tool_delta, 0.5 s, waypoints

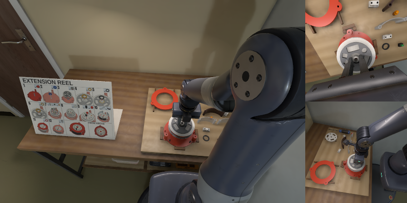R 138 592 349, 0 100 0, 100 0 -7, 19. Base. Camera 1511, 0 78 62, 100 0 0

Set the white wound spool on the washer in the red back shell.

R499500536500500500481 B500500500
